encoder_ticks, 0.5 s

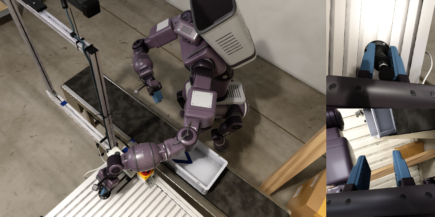R joints 98 19 -61 109 80 -41 -110, 463 278 130, -39 87 -31, 13 -28 -95, 40. L joints 48 91 -8 65 -112 58 38, 750 767 72, 40 38 -83, 68 -73 0, 21. Torso joints 55. Camera 555 1171 1346, -8 -56 -82, -100 5 6
3161,2261,1352,3287,2961,1583,799,40,2595,3078,1956,2784,774,2703,2476,21,55

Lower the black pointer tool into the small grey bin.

3161,2261,1352,3288,2960,1583,800,40,2568,3125,1984,2808,813,2728,2480,0,56
